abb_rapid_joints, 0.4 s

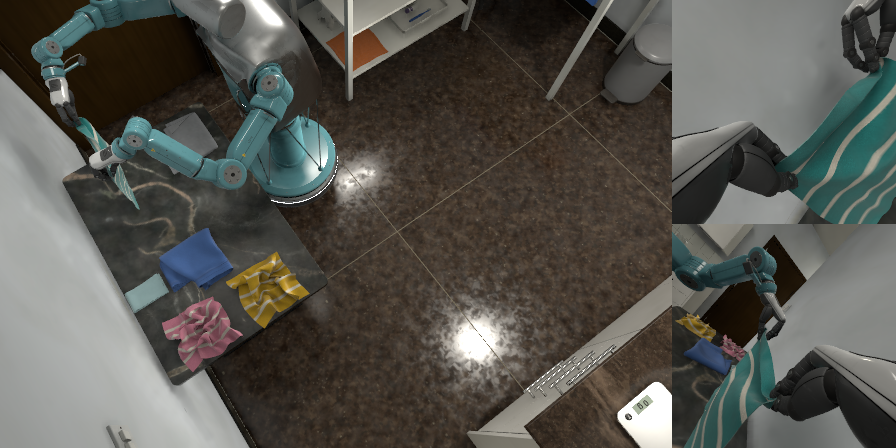R joints 102 31 -70 68 118 -54 -38, 658 -67 1072, 17 42 -89, 34 82 46, 0, tips 13 41 124, 22 48 125, 4 48 126. L joints 87 29 -40 94 47 -87 27, 658 164 1072, 25 -7 -97, -93 26 -26, 0, tips 14 -39 125, 20 -50 125, 4 -49 126. Torso joints 209. Base. Camera 483 1157 2409, -20 -31 -93, -81 59 -3
T_ROB_R: MoveAbsJ [102.3,31.1,-69.9,68.2,117.9,-53.9,-38.1], vmax, fine, tool0;
T_ROB_R: g_MoveTo 0.0;
T_ROB_R: Set_thumb [13.3,40.8,124.3];
T_ROB_R: Set_index [22.1,48.4,125.1];
T_ROB_R: Set_middle [3.7,47.8,125.8];
T_ROB_L: MoveAbsJ [87.0,29.2,-40.3,94.0,46.5,-86.8,27.2], vmax, fine, tool0;
T_ROB_L: g_MoveTo 0.0;
T_ROB_L: Set_thumb [14.1,-38.8,125.1];
T_ROB_L: Set_index [20.4,-50.1,125.4];
T_ROB_L: Set_middle [4.3,-48.7,126.0];
Set_torso [208.6];
Set_base [0.0,0.0,0.0];

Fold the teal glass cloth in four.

T_ROB_R: MoveAbsJ [102.3,28.6,-69.4,62.8,117.4,-54.3,-39.7], vmax, fine, tool0;
T_ROB_R: g_MoveTo 0.2;
T_ROB_R: Set_thumb [15.8,53.6,120.1];
T_ROB_R: Set_index [19.9,39.1,120.9];
T_ROB_R: Set_middle [4.4,42.5,123.0];
T_ROB_L: MoveAbsJ [88.6,27.5,-41.0,87.6,46.7,-85.1,23.9], vmax, fine, tool0;
T_ROB_L: Set_thumb [15.9,-53.6,120.8];
T_ROB_L: Set_index [19.8,-41.2,121.8];
T_ROB_L: Set_middle [4.7,-43.2,123.4];
